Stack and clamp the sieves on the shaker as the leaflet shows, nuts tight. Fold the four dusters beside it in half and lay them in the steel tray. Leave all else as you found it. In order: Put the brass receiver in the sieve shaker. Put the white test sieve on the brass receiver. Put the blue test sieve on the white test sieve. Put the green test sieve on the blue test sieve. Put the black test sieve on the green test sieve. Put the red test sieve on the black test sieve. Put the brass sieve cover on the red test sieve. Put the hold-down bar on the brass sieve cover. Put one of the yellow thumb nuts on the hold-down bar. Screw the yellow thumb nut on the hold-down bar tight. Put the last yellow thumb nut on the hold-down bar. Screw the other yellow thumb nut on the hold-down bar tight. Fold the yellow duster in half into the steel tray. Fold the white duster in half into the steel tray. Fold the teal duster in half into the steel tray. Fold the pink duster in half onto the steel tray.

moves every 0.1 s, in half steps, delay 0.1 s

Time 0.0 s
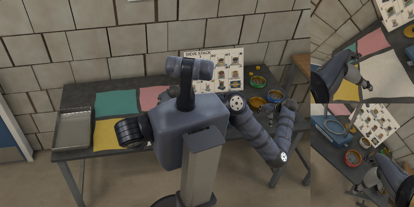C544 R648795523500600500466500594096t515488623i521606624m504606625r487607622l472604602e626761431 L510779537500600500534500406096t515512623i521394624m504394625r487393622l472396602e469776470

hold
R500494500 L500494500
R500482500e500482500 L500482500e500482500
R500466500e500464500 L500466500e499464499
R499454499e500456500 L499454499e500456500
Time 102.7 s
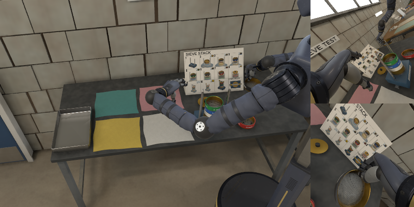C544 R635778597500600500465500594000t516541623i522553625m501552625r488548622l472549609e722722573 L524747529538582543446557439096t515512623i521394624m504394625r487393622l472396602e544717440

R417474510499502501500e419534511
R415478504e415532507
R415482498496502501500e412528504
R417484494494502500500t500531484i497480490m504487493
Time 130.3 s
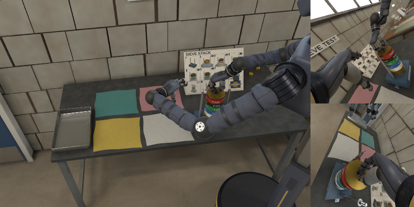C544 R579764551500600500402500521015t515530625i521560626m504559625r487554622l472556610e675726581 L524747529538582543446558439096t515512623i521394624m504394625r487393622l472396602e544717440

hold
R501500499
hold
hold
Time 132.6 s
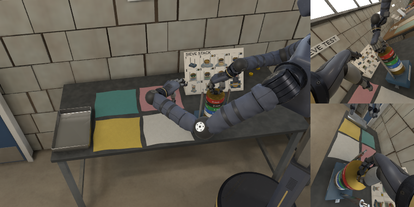C544 R579766551500600500402500521023t514526624i521564626m504564625r487559622l472561610e676726580 L524747529538582543446558439096t515512623i521394624m504394625r487393622l472396602e544717440

Rt501492499i499509499r500508500l501509500
R500504500
Ri500502500
Rt500503501i500498501
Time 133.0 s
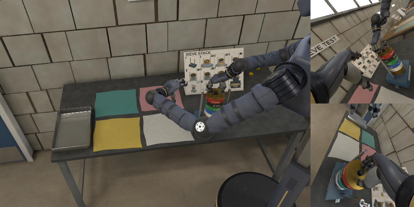C544 R579766551500600500402500521043t515516623i520577624m504572625r487573622l473575610e676726580 L524747529538582543446558439096t515512623i521394624m504394625r487393622l472396602e544717440

Rt500504501i501497501
Rt500505501
Rt500506500m500499500
R500496500t501514498i500494499m500497499
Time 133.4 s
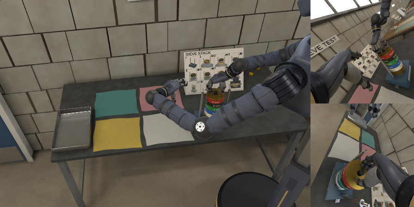C544 R579766551500600500402500521040t515519625i521574625m504572625r487573622l473575610e676726580 L524747529538582543446558439096t515512623i521394624m504394625r487393622l472396602e544717440

R500480500t501521495i499490498m501495499
R500458503t500499500i500499500m500501500
R503442506t499491502e490478519
R504454504e492480518
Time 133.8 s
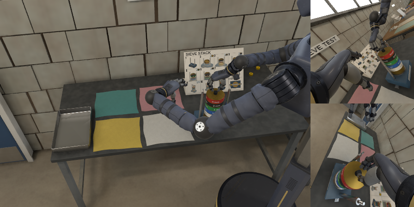C544 R579758551500600500402500521029t515526624i521570625m504571625r487573622l473575610e674724582 L524747529538582543446558439096t515512623i521394624m504394625r487393622l472396602e544717440

R503480503t500495501
Rt500499500
hold
R500502500 L500502500
R500508500e500508500 L500508500e500508500
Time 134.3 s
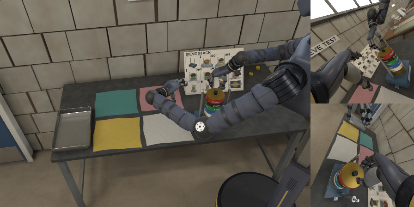C544 R579756552500600500402500521036t515521625i521572625m504572625r487573622l473575610e674722584 L524747529538582543446558439096t515512623i521394624m504394625r487393622l472396602e544717440

R501516499e500518500 L500516500e500518500
R501526499e500528500 L500524500e500526500
R500534500e500534500 L500534500e500534500
R499542501e500540500 L500542500e500540500
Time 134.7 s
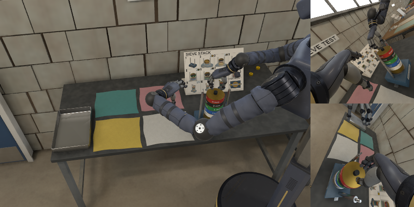C544 R579760552500600500402500521036t515521625i521572625m504572625r487573622l473575610e674728583 L524752529538582543446558439096t515512623i521394624m504394625r487393622l472396602e544723440

R500548500e501544499 L500550500e501544501
R500550500e503544497 L500550500e501544501
R503552500e503544497 L500546500e501542501
R504570502e509548495 L499544501e500542500
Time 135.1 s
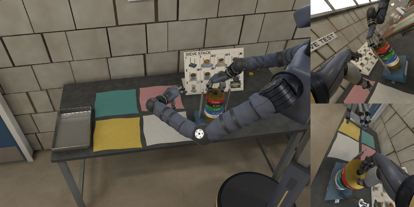C544 R579766551499600500402499521037t514520624i521572625m504572625r487573622l473575610e673736584 L525762528538582543446558439096t515512623i521394624m504394625r487393622l472396602e544732440

R503584503e515552492 L494542505e499542499
R491506508499500499500t503501501e499504501 L490502509e497504497
R491506508t504502502e506488497 Le499482499
L491494505
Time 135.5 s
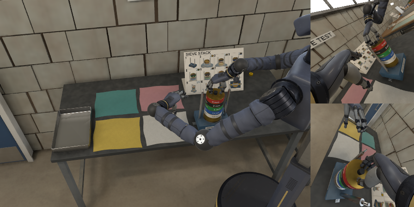C544 R578765552500600499402500521036t515521624i521573625m504572625r487573622l473575610e671738585 L524765529538582544446558439096t515512623i521394624m504394625r487393622l472396602e544734440

hold
Rt500502500
Rt500499500
Rt500494501i499504501m500497499
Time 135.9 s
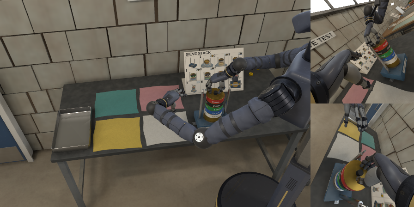C544 R578766552499600500402499521033t515524624i521572625m504572625r487573622l473575610e671738585 L525765529538582543446557439096t515512623i521394624m504394625r487393622l472396602e544734440

Rt500485502i498514502m501484489r501490495l501495499
Rt501476502i498524501m502474471r502475480l504478491
Rt501473500i496528498m502477460r502469460l506465473
Rt501474497i496517497m502487465r501480454l505470457
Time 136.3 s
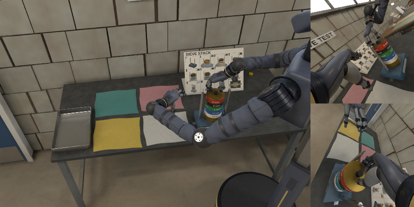C544 R577766552499600499402499521044t515511627i519591627m505551605r489555610l475561605e671737585 L524766529538582543446558439096t515512623i521394624m504394625r487393622l472396602e544734440

Rt500482496i496511497m501496478l502485462
Rt500487497r501498487l500499477
Rt500491497m500500495r501499497l500501493
Rt500494498r500500498l501500498
